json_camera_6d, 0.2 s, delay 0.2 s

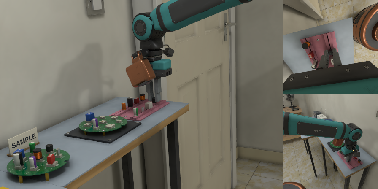R 40 9 1177, 7 97 25, 85 7 -51, 14. Camera 342, -7 -96 -25
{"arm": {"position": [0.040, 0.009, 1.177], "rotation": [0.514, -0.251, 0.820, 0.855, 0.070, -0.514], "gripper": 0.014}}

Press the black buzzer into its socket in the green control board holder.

{"arm": {"position": [0.005, -0.027, 1.126], "rotation": [0.514, -0.250, 0.820, 0.855, 0.069, -0.514], "gripper": 0.000}}
